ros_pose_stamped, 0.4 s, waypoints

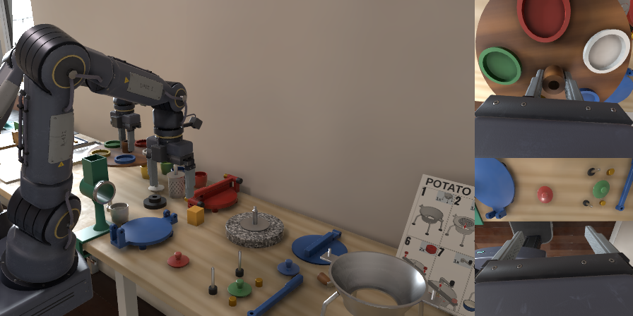R 339 -289 252, 0 0 -100, 0 -100 0, 110. L 594 174 195, -1 0 -100, -7 -100 0, 35. Base. Camera -374 -1008 687, 76 55 -34, 59 -81 1
right_pose: {position: {x: 0.3393, y: -0.2888, z: 0.2523}, orientation: {x: 1.000, y: 0.000, z: -0.001, w: 0.000}}
right_gripper: {position: 0.1100}
left_pose: {position: {x: 0.5942, y: 0.1742, z: 0.1951}, orientation: {x: -0.999, y: 0.037, z: 0.003, w: 0.001}}
left_gripper: {position: 0.0349}
base: {forward: 0.0000, left: 0.0000, turn_left: 0.000}

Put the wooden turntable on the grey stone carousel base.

right_pose: {position: {x: 0.3392, y: -0.2890, z: 0.2522}, orientation: {x: 1.000, y: 0.000, z: -0.001, w: 0.000}}
left_pose: {position: {x: 0.6125, y: 0.0838, z: 0.2187}, orientation: {x: -0.997, y: 0.072, z: 0.002, w: -0.003}}
left_gripper: {position: 0.0241}
